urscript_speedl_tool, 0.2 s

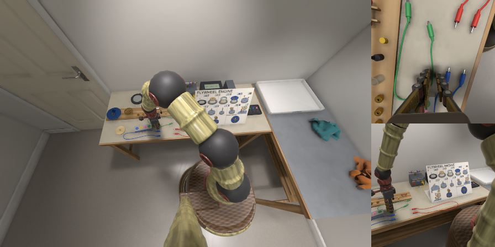R -223 899 433, -1 100 0, 30 0 -95, 15. Base. Camera 926, 0 89 45, 100 0 0

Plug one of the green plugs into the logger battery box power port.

speedl(in_tool([0.000, 0.001, -0.010, 0.00, 0.00, 0.00]), a=5)
rq_move(226)
set_base([0.000, 0.000, 0.00])
